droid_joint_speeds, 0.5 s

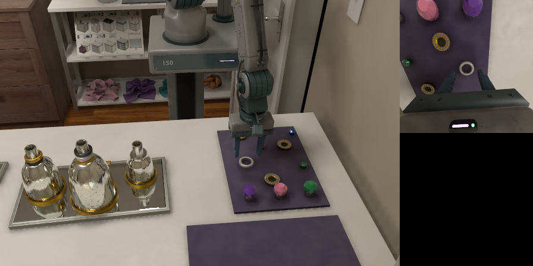R joints -19 48 -2 107 3 26 12, 528 148 55, 0 0 -100, 5 -100 0, 53. Torso joints 601. Base. Camera 1304 -46 769, -77 6 -63, 7 100 0

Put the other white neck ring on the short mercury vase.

[0.01, 0.10, 0.01, -0.02, 0.00, -0.07, -0.01, 0.51, 0.000, 0.000, 0.000, 0.000]
